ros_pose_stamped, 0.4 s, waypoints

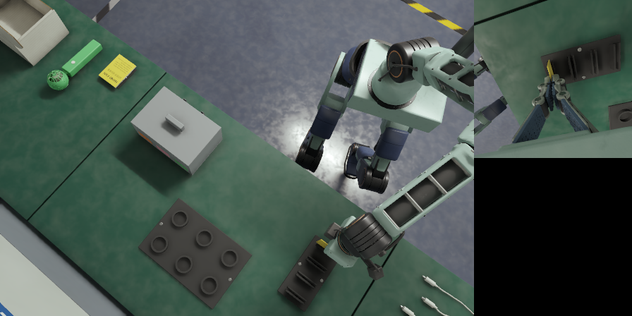R 561 -49 86, 0 0 -100, 95 -30 0, 1. Base. Camera 723 -253 1083, -30 -11 -95, -34 94 0
pose: {position: {x: 0.5605, y: -0.0493, z: 0.0864}, orientation: {x: -0.807, y: -0.590, z: 0.001, w: 0.002}}
gripper: {position: 0.0005}
base: {forward: 0.0000, left: 0.0000, turn_left: 0.000}

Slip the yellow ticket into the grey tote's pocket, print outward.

pose: {position: {x: 0.5355, y: -0.1000, z: 0.1486}, orientation: {x: -0.807, y: -0.590, z: 0.001, w: 0.002}}
gripper: {position: 0.0000}
base: {forward: 0.0000, left: -0.0001, turn_left: 0.000}
